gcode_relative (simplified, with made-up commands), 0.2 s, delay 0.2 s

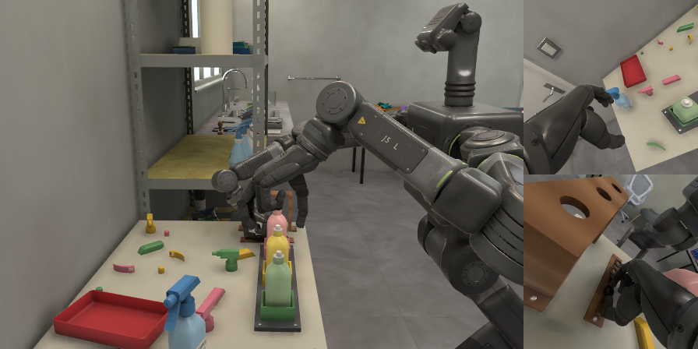R 477 -237 8, 0 0 -100, -100 0 0, 10, tips 17 28 106, 18 61 107, 6 43 70, -10 40 62, -21 40 56. L 430 328 292, 0 0 -100, -100 0 0, 68, tips 15 -5 124, 24 -88 125, 6 -89 125, -10 -40 66, -22 -39 59. Base. Camera 436 1033 564, 3 -96 -26, -100 -3 0

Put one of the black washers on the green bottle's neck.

T1 G91 G1 X-0.2 Y-0.4 Z7.0 A0.0 B0.0 C0.0 S4.9
T1 M100 (thumb) 0.0 2.9 -0.2
T1 M100 (index) 0.1 -1.5 0.1
T1 M100 (middle) 0.0 0.0 -1.0
T2 G91 G1 X0.0 Y0.0 Z0.0 A0.0 B0.0 C0.0 S68.1
